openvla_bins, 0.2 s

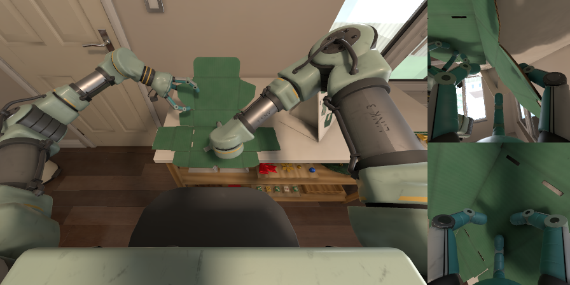R 21 -12 611, -6 -4 100, 6 100 4, 44, tips 0 -30 133, 25 15 133, -26 16 133. L -97 -185 581, 78 25 57, -38 -54 75, 74, tips 0 46 147, 39 -22 147, -38 -22 147. Base. Head 0 52. Camera 490, 0 -62 -79

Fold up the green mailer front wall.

128 128 128 128 128 128 96 128 128 128 128 128 128 128 128 128 125 143 113 148 138 144 131 128 128 128 128 128 128 128 128 128 128 128 128 128 128
